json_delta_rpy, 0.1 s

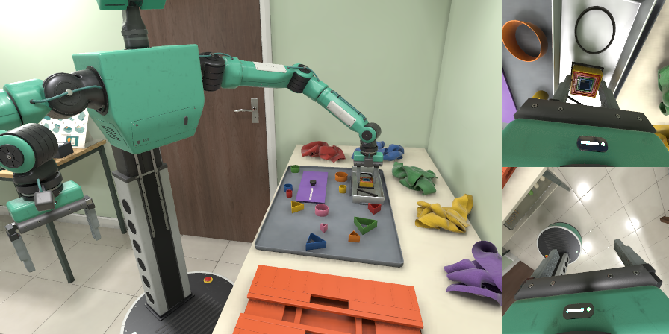R 382 -409 281, 0 0 -100, 0 -100 0, 110. L 511 677 33, 1 -1 -100, 89 46 0, 53. Base. Camera 1008 -503 640, -65 65 -39, 73 68 -7

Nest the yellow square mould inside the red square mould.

{"left": {"position": {"x": -0.4, "y": -0.2, "z": 0.0}, "grip": 0.57}}
